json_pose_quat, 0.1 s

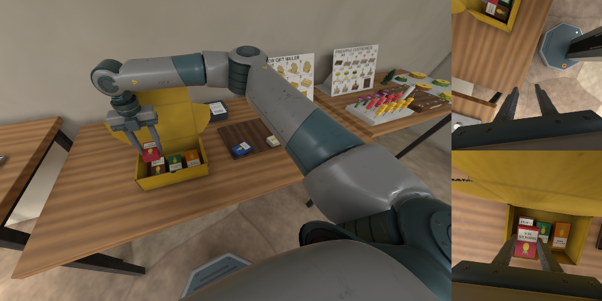R 592 78 136, -1 0 -100, -10 -100 0, 53. L 368 348 260, 0 0 -100, -91 -41 0, 45. Base. Head -23 47. Camera 128 -28 551, 62 -27 -74, -39 -92 0
{"right": {"position": [0.592, 0.078, 0.136], "rotation": [0.002, 0.999, -0.049, -0.004], "gripper": 0.053}, "left": {"position": [0.368, 0.348, 0.260], "rotation": [0.000, -0.841, 0.541, -0.001], "gripper": 0.045}, "base": [0.000, 0.000, 0.000], "head": [-0.405, 0.828]}

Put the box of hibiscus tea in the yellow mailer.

{"right": {"position": [0.594, 0.086, 0.081], "rotation": [-0.002, 0.999, -0.047, -0.001], "gripper": 0.048}, "left": {"position": [0.368, 0.347, 0.261]}}
